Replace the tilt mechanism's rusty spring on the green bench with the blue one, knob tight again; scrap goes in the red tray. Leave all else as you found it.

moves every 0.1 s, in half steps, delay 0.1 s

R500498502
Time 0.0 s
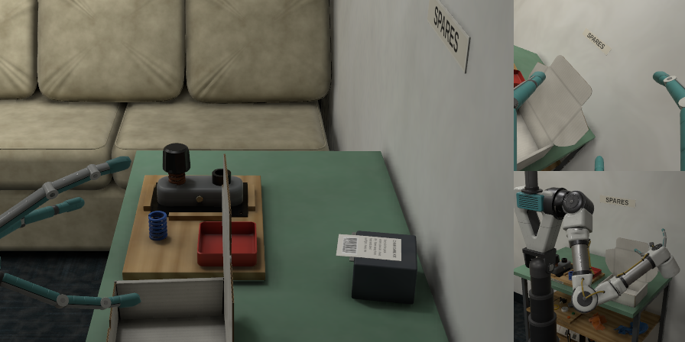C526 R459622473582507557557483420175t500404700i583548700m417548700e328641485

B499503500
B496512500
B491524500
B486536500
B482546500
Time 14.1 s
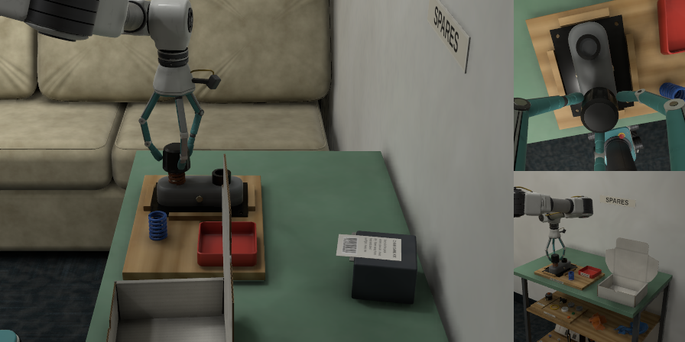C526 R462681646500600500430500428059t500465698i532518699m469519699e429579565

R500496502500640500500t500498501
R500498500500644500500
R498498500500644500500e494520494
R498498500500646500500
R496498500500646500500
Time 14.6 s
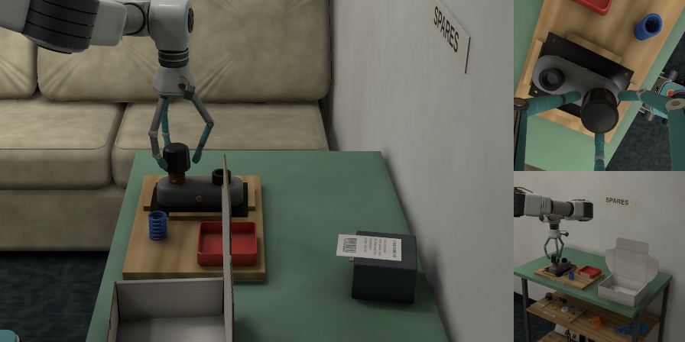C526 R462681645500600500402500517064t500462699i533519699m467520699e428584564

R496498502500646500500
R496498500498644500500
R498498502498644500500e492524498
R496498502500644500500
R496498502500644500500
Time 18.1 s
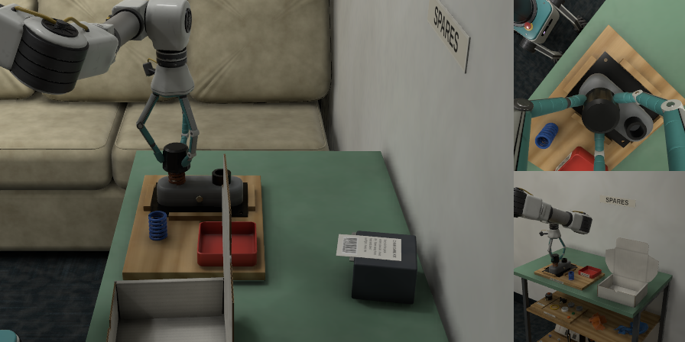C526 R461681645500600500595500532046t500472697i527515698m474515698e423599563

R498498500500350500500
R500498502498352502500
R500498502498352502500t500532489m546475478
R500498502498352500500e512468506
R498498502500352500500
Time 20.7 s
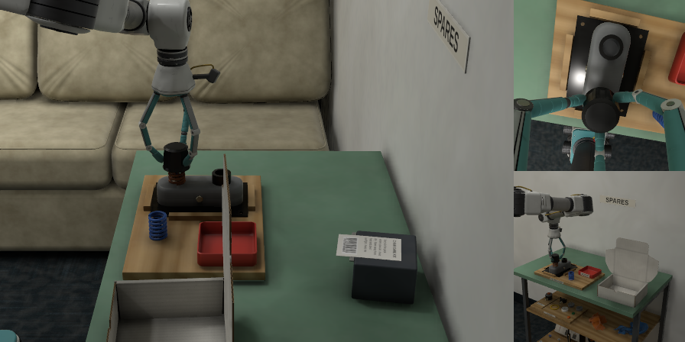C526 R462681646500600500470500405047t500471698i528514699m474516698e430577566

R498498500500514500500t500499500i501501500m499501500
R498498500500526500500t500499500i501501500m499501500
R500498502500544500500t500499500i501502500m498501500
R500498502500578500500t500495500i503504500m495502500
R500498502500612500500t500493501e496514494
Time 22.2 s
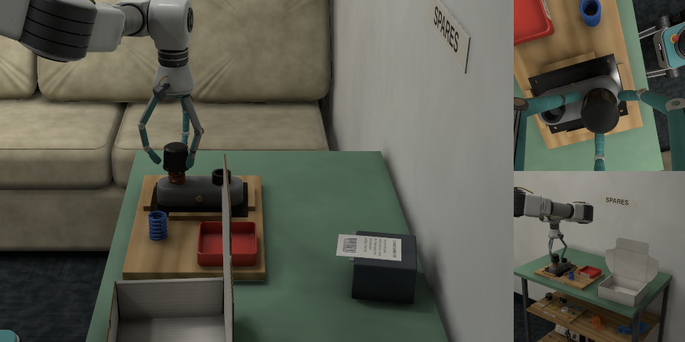C526 R462681645500600500436500577064t500462699i533519699m467520700e427587563

R496498502500650500500
R496498500498650500500e492526500
R496498502500648500500
R496498502500648500500
R496498504500648500500
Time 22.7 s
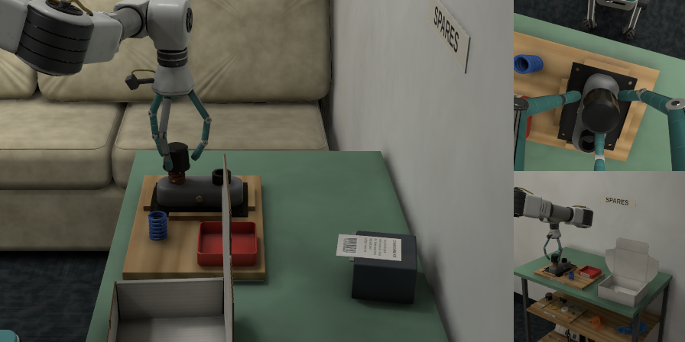C526 R461681645500600500534500594064t500462699i533519699m467520700e425592562

R496498502500650500500e490530502
R498498504500650500500
R498498504500650500500
R498498504500648500500
R498498502500648500500e486534504
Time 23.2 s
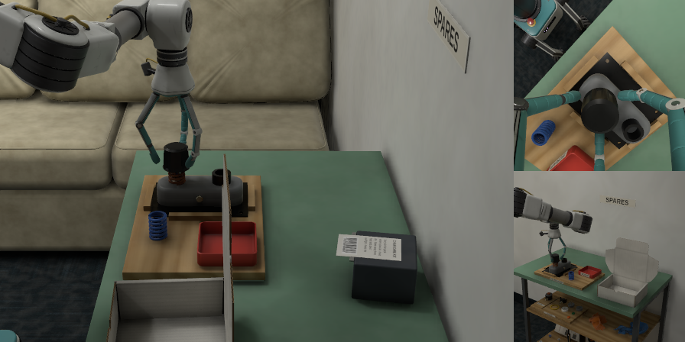C526 R461681646500600500598500518064t500462699i533519699m467520700e423598563

R498498502500648500500
R498498502500650500500
R498498504500650500500e484536508
R498498502498646500500t500502500i498499500m502498500
R498498502498622500500t500508500i493496500m507496500
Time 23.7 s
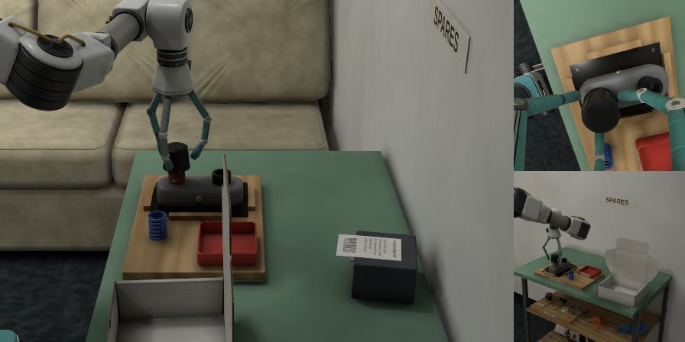C526 R461681646500600501565501424064t500462699i533519699m467520700e419606564

R498498502498594500500t500503500i496498500m504497499
R498498502500560498500t500515497i481489496m520489495
R498498502500534498500t500527491i465480487m535480487
R498498502500512498500t500537486i452474478m546473478
R498498502500492500500t500534487
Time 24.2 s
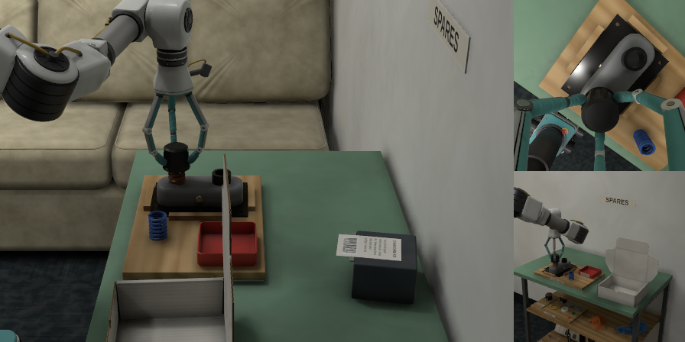C526 R461681646500600500517500401047t500471698i528514699m475516698e417611565

R498498502500448500500t500533488m544473479e510480494
R498498500500404500500
R496498500500372500500
R496498500500358500500e518460486
R496498500500354500500
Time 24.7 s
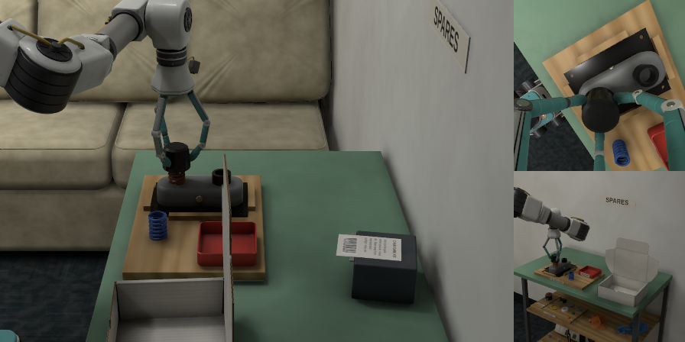C526 R461681646500600500562499421046t500472697i527515698m474515698e419608564

R498498500500352502500
R498498500500352502500
R498498500500352502500e516460494
R498498500500352502500
R498498500500350502500
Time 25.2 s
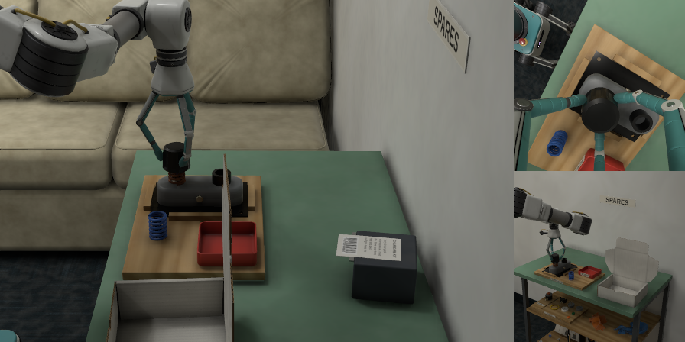C526 R461681645500600500599500512046t500472697i527515698m474515698e422600563

R498498500500350502500
R498498502500350500500e512466498
R498498502500352500500t500532489m546474478
R498498502500352500500
R498498502498352502500
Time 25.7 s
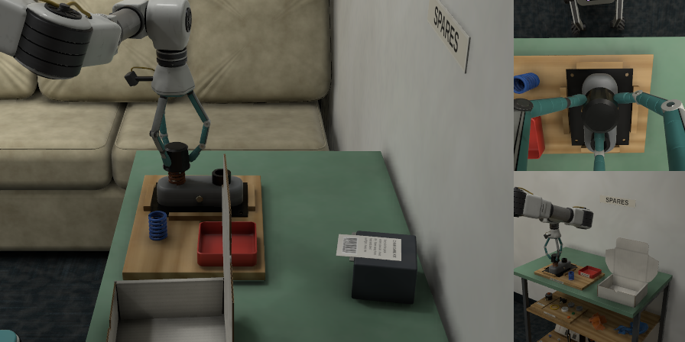C526 R462681645501600501540499592046t500472697i526515698m474515698e425593562

R498498502498352502500
R498498502498350500500e510470504
R498498502500350500500m546475479
R498498502500350500500
R498498502498352500500
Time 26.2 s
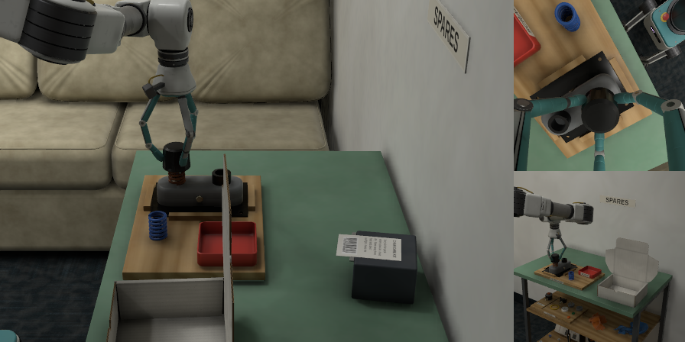C526 R462681645500600501441499581046t500472697i526515698m474515698e427587563

R496498504498352500500e508472506
R496498504498352498500
R496498502500352498500
R496498502500350500500
R496498502500350500500e506476504
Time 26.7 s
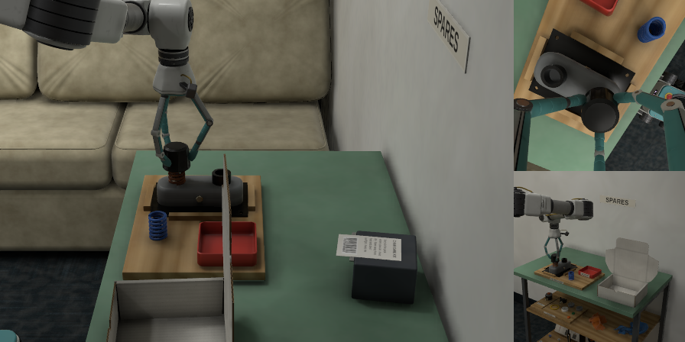C526 R462681646500600500400500491046t500471697i527515698m474515698e428582564

R496498502500350500500
R496498502500352498500
R496498502500360498500
R496498502500398498500m546476478
R496498502500442500500
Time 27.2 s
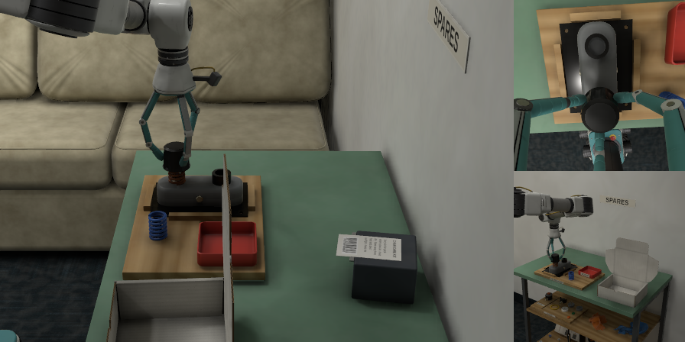C526 R462681646500600500455500411046t500472697i527515698m475515698e429578565

hold
R498498500
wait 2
Rt500517496i475487492m524487492
R498498500500504498500t500501500i500500501m500500501
R498498500500508498500t500499500i501500500m499500500
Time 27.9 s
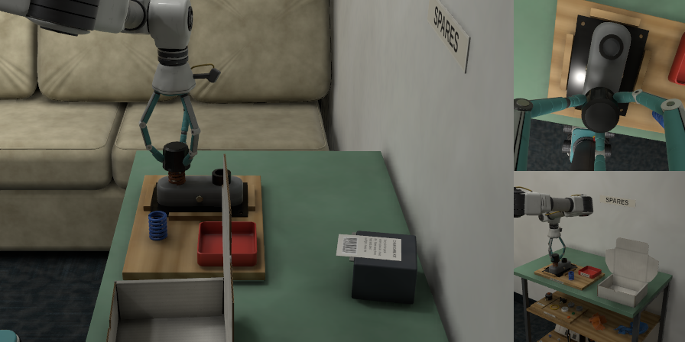C526 R462681646500600500470500405046t500471697i527514698m475516698e430578566

R498498502500512500500t500499500i501501500m499501500
R498498502500526500500t500499500i501501500m499501500e500498500
R500498502500544500500t500499500i501502500m498501500
R500498502500578500500t500497500i503503500m497502500
R500498500500612500500i502502500
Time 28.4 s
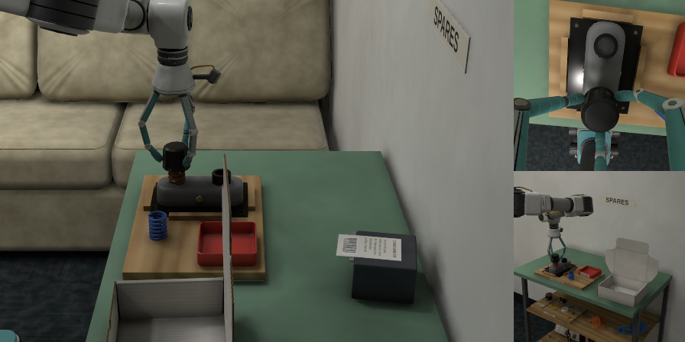C526 R462681646500600500458500409053t500468698i530516699m472518699e430577565

R498498500500634500500m499500500
R498498500500646498500t500498500m498500500e494520492
R498498500500648498500t500497501i501501500m497500500
R498498500500650500500m497501501
R498498500500650500500t500498501i501501501e494522494
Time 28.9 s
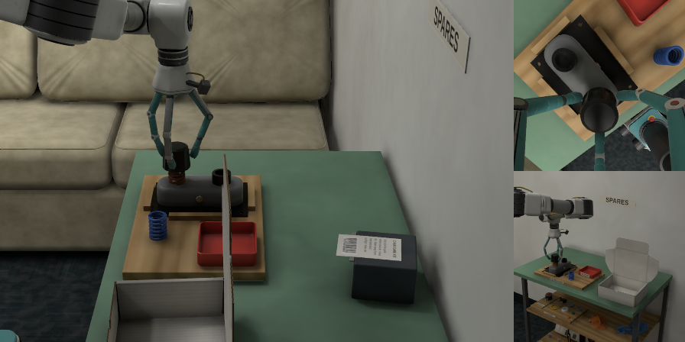C526 R462681645500600500404500474060t500464698i532518699m469519699e429581564

R498498500500650500500
R498498500500650500500
R496498502500648500500
R496498500500648500500e492524496
R496498502500648500500i500501500
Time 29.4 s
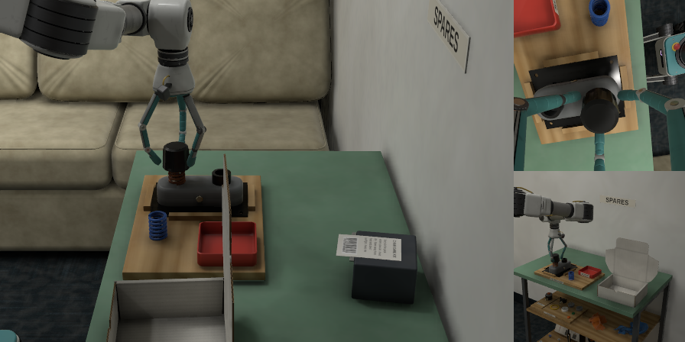C526 R462681645500600500429500570064t500462699i533519700m467519700e427586563

R496498502500650500500
R496498502500650500500e492526498
R496498502500650500500
R496498502500650500500
R496498504500650500500
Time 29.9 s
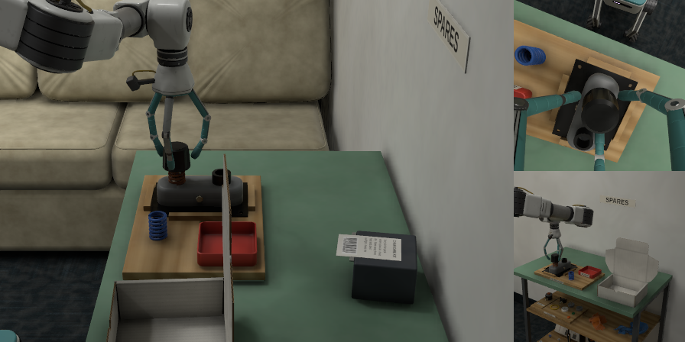C526 R462681645500600500524500597064t500462699i533519700m467519700e425591562

R496498502500650500500e490530500
R496498504500648500500
R498498502500648500500
R498498504500648500500
R498498504500650500500e486534504
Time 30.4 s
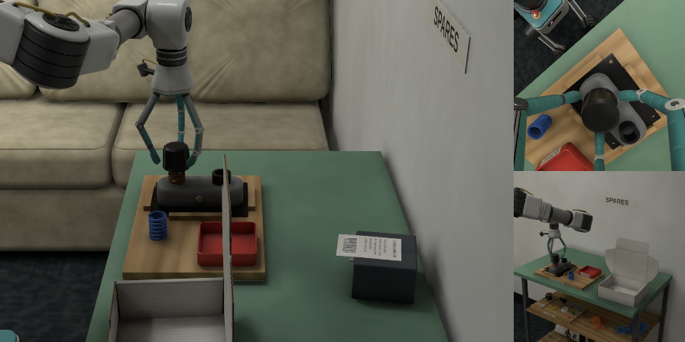C526 R461681645500600500596500528064t500462699i533519700m467519700e423598562

R498498504500650500500
R498498502500650500500
R500498502500650500500e484536508
R498498502500646500500t500502501i497498500m502498500
R500498502498622500500t500508501i493495500m507496500
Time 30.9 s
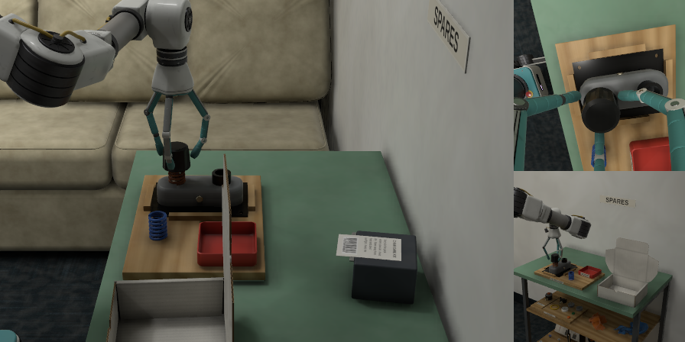C526 R461681646500600501573500431064t500462699i533519700m467519700e420605564

R498498502498594500500t500504500i495497499m505497499
R498498502498560500500t500516496i479488494m521488494
R498498502500534498500t500528490i463479485m536479486
R498498502500512498500t500537486i451473477m547472478
R496498502500492500500i452474478
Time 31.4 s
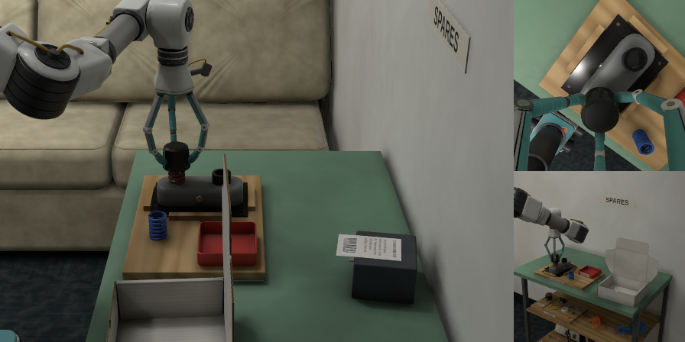C526 R462681646500600500517500402047t500471698i527515699m474516698e418610565

R498498502500450500500t500534488e510480492
R496498500500406500500
R496498500500372500500
R496498500500356500500e516460486
R496498500500352500500
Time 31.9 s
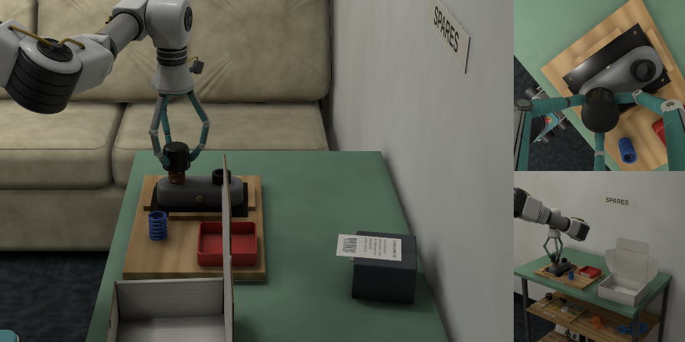C526 R461681646500600500553499415046t500472698i527515698m474515698e419607564

R496498500502352502500
R498498500500352502500e514462490
R498498500500352502500
R498498500500350500500
R498498500500350500500e512464494
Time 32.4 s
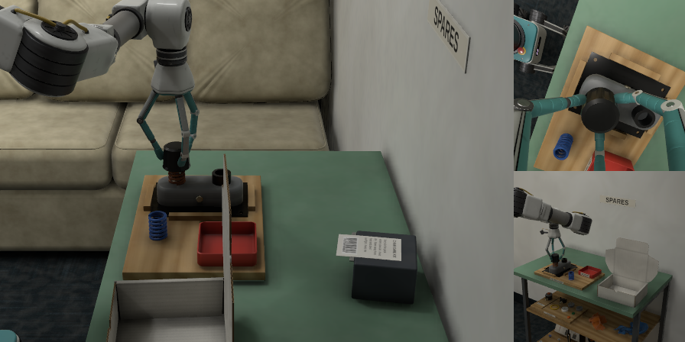C526 R461681645500600500600500502046t500472698i526515698m474515698e422599563

R498498500500352502500
R498498500500352502500
R498498500500352502500
R498498502500350500500m547474478e512466500
R498498502498350500500
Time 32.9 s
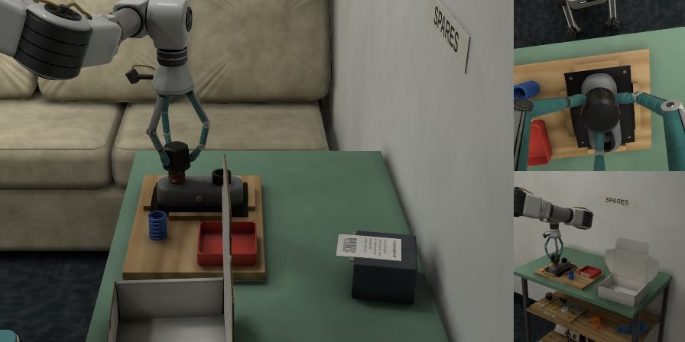C526 R462681645500600501550500587046t500472698i526515698m474515698e425593562

R498498502498352500500
R498498502498352500500
R498498502500352500500
R498498502500350500500e508474504
R498498504498350500500
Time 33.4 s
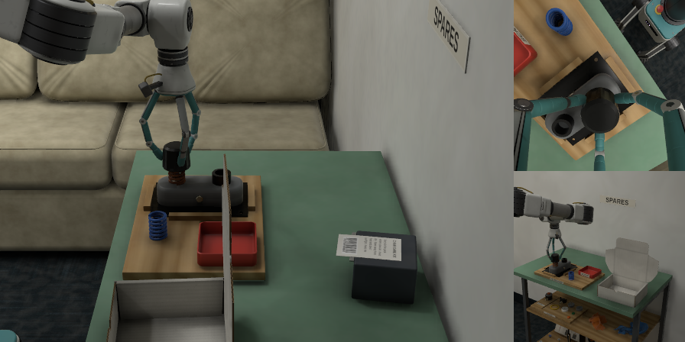C526 R462680645500600500451500587046t500472698i526515698m474515698e427587563

R498498504498352500500
R496498504498352498500
R496498502500352500500e506472502
R496498502500350500500
R496498502500350500500
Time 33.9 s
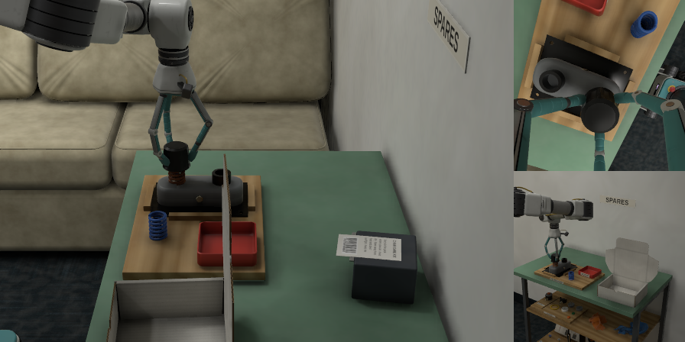C526 R462680646500600500400500502046t500471698i526515698m474515698e428582564

R496498502500352498500
R496498502500352498500
R496498502500358498500e504478502
R496498502500396500500
hold
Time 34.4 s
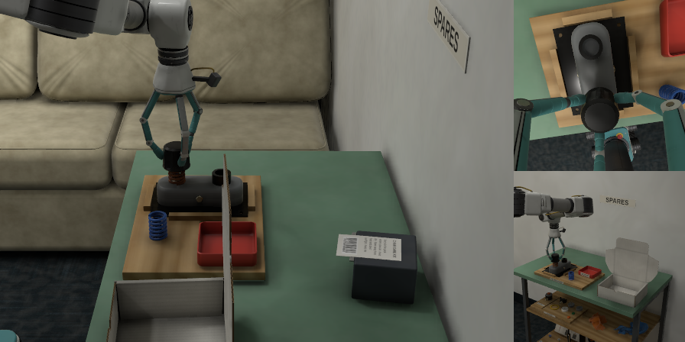C526 R462680646500600500447500415046t500471698i526515698m474515698e429578565

R498498502500478500500
hold
Rt500533489m547475478
hold
Rt500517496i475486492m525486492
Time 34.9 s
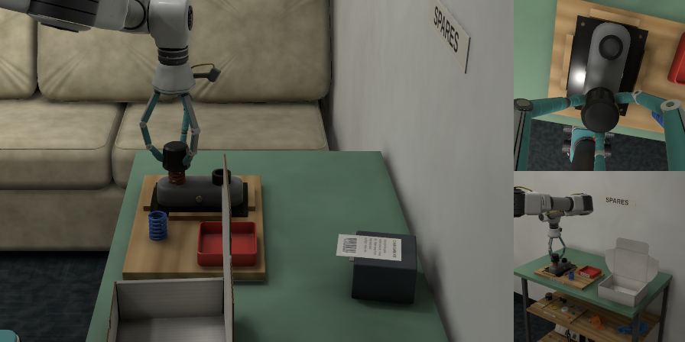C526 R462680646500600500470499405046t500472698i527515698m474516698e430576566

R496498500500504500500t500500499i500500501m500499500
R498498500500506500500t500499500i501500500m499500500
R498498502500510500500t500499500i501501500m499501500
R498498502500518498500t500499500i500501500m499501500
R498498502500532498500t500498500i501502500m498501500
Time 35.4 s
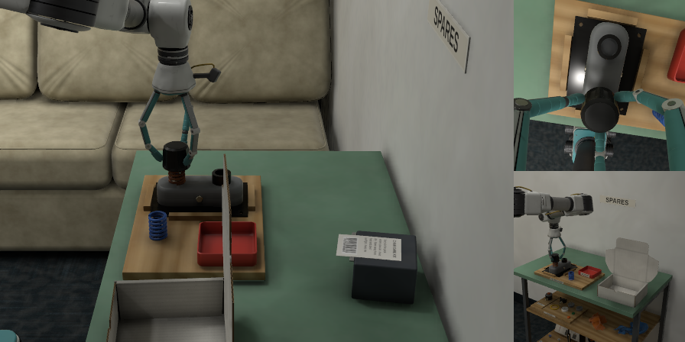C526 R462680646500600499467499406051t500469698i529515699m473517699e430576566

R498498500500560500500t500495500i504504500m495502500
R498498500500594500500t500495501m495502501
R500498502500622500500
R500498502500638498500t500498501e494518492
R498498502500644498500
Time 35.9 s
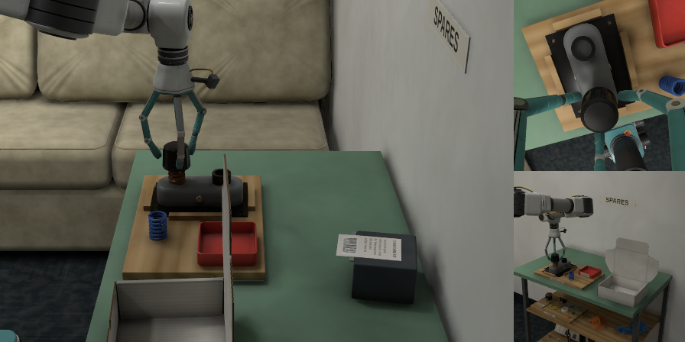C526 R462680646500600500423500437063t500463699i533519699m467520699e429579565

R498498500500646500500i500500501
R498498500500646500500
R498498500500646500500e494520494
R498498500500646500500
R498496500500646500500
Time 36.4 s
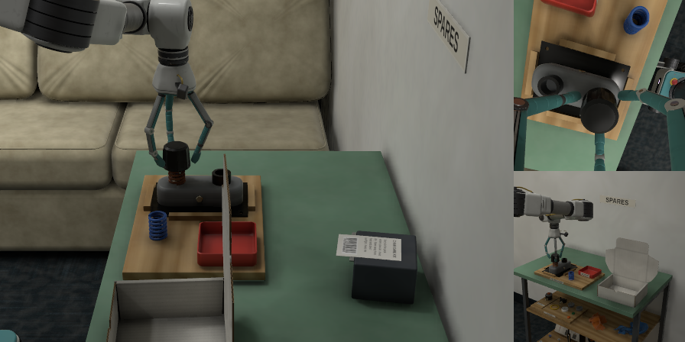C526 R462680645500600500405500532063t500462699i533519700m467520699e428583564

R496498500500646500500
R496498500500646500500e492524494
R496498502500646500500
R496498502500646500500
R496498502498632500500t500505501i495497500m505497500
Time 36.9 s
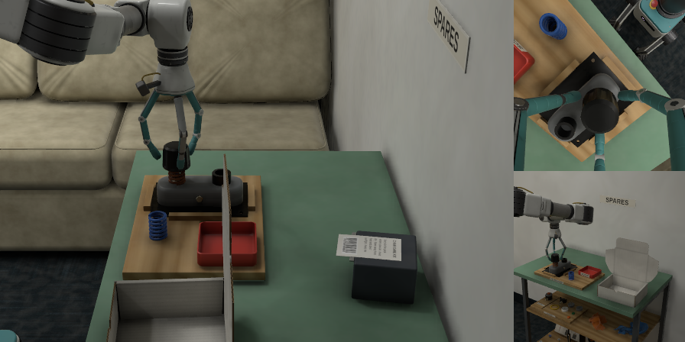C526 R462680645500600500478499598063t500462699i533519700m467520699e426588562

R496498502500606500500t500510501m509494500
R498498502500574500500t500505500i495497500m504497500e498510500
R498498502500546500500t500505500i495497500m499500500
Rt500509498i491495498m509494498
R498498502500506500500t500523494i473485491m528483491
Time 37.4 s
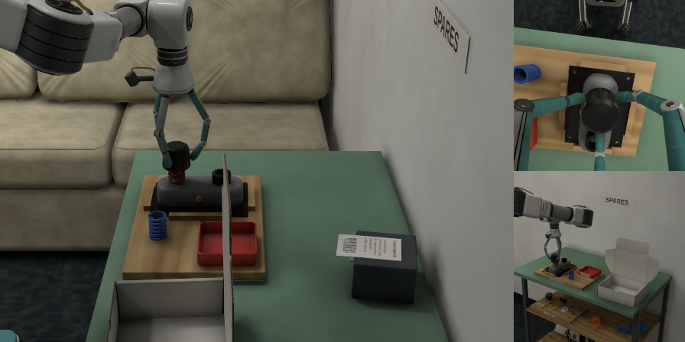C526 R461680645500600500539500592052t500469700i529516700m471518700e425592562

R498498502500472500500t500535487i456476481m544473481
R498498502500428500500m543474481
R498498502500388500500t500530490i461478484m539477484
R500498504500366500500t500528491i464479485m537479485
R500498504500358500500t500527491i465479486m536480486e510472506
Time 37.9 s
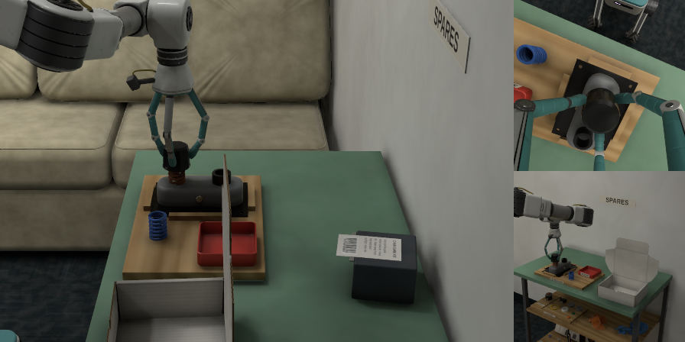C526 R462680645500600501503499600046t500473699i526516699m473516699e426590562

R498498504498356500500t500526492i466480487m535481487
R498498504500356500500i467480487
R498498504498354500500i466481487m536480486
R498498504500354500500e508474506
R496498504500354498500
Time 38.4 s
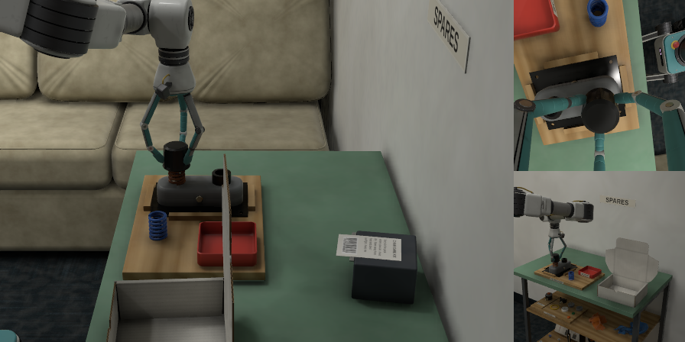C526 R462680645500600500417500556047t500472699i526516699m473516699e427585563

R496498504500356500500
R494498504500356500500m536481487
R494498504498356500500e506480508
R494498504500354498500
R494498502500354498500
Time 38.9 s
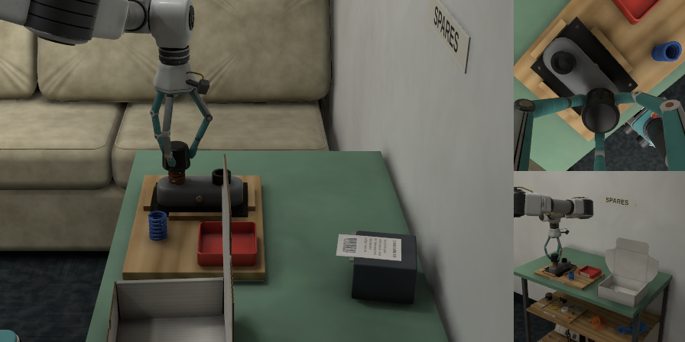C526 R462680646500600500408500460047t500472699i527515699m473516699e429581564

R494500502500354500500e504478502
R494498500500380500500
R496494500500422500500
R496492500
hold
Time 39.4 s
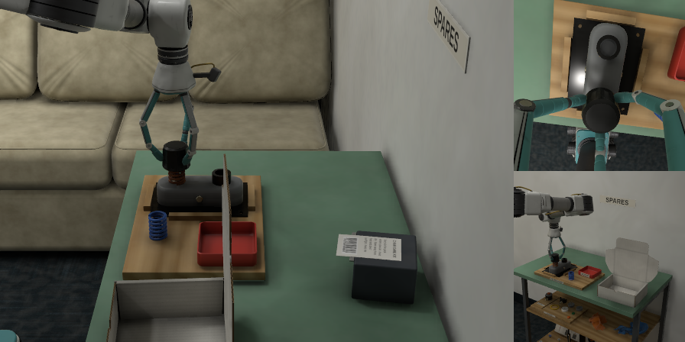C526 R462680646500600500467500405047t500472699i527515699m474517699e430576565

R496494500
Rt500525493i466482487m534480487
hold
hold
hold
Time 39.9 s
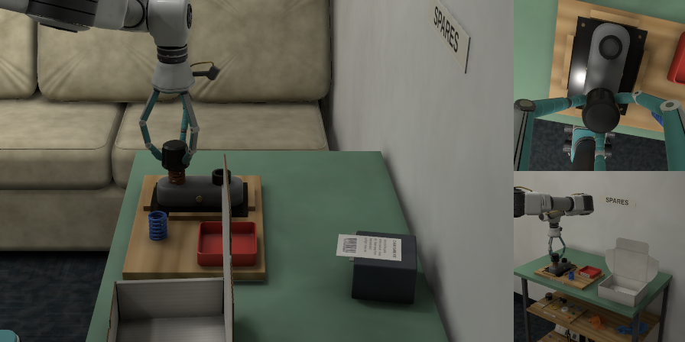C526 R462679646500600500470500405047t500473699i527516699m473516699e430576565

hold
R498496500
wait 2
R498466502t500524493i466483487m534482487
R498438506500502500500
R495430528500512500500
R493446554498524500500
R488482582498534500500i465482487m535481487
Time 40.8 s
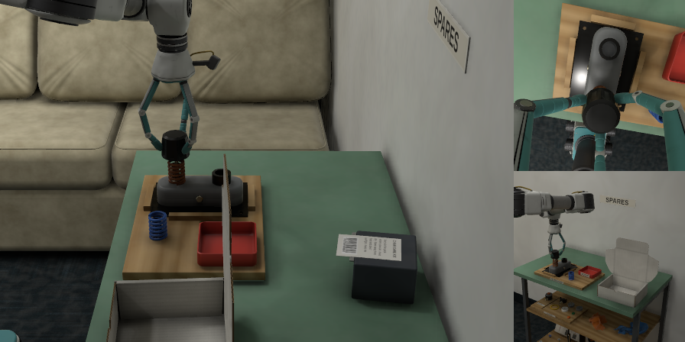C526 R462672646500600501468501405047t500473699i526516699m473517699e430573564

R490510602498542500500e512514588
R488530608500546500500
R486536610500548500500
R486540608500548500500
R486540608500548498500
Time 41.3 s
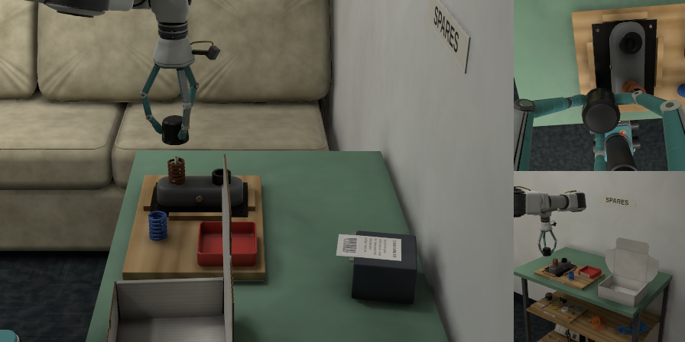C526 R460674665500600500443499418047t500473699i526516699m473517699e432575581

R486548602500546498500
R488556594500546498500
R488574576500546498500e476554583
R493588558500546498500e472556571
R495594534502540498500e475558551
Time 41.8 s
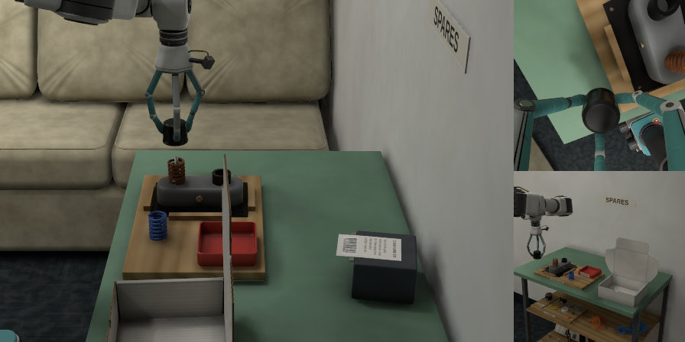C526 R458684685499600499419499441047t500473699i526516699m473517699e430585602

R496592518502534498500
R496576506502524498500
R498558502500516498500
R498540500
R498530500500504500500t500518495i474487491m527486491
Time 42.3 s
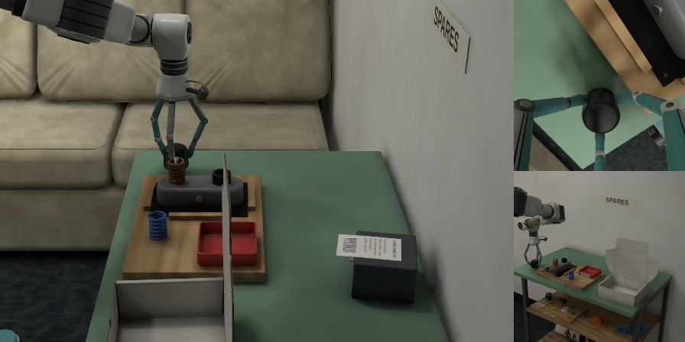C526 R458702689500600500408500460047t500473699i526516699m473517699e425595609

R498518502t500506499i491496498m509495498
Rt500499500i501500500m499500500
R498502502t500499500i501500500m499500500
Rt500498500i501501500m499501500
Rt500498500i501501500m499501500
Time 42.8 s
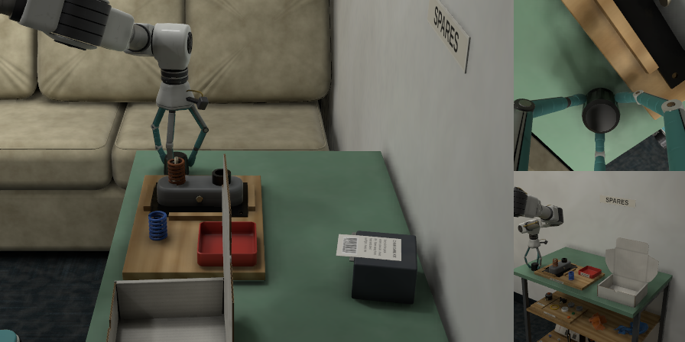C526 R458706689500600500407500462051t500471699i528517699m471518699e424598611

Rt500493500i504503500m496503500
Rt500488500i510505500m490505500
Ri508504500m492504500
Rt500494501m496501500
hold
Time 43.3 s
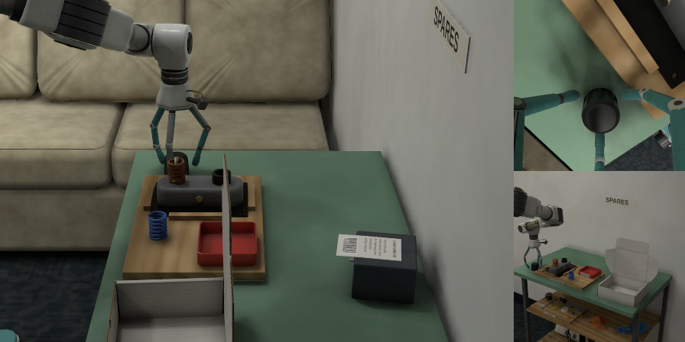C526 R458706689500600500407500462073t500458699i537522699m463522699e424598611

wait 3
R498456502
R498412500
R498374494502500496500e535428457
R494366482502500492500t500503500i498498500m502499500e537418443
R493372458506498484500t500505499i495497499m505497499e536422407
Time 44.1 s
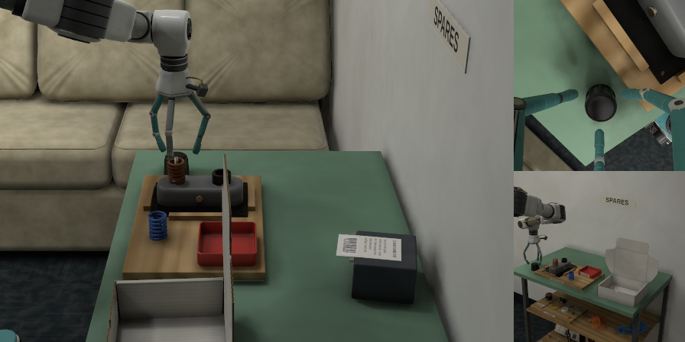C526 R458696689500600500407500462073t500457700i538522699m463522699e426592607

R489386434511498474500t500517497i480488496m520488496e529432373
R488414408517498466500t500503500i497499500m503498500
R486440392519498458500t500496501i504503501m496502501
R483466384521498456500i510506502m490506502
R481480384521496454500
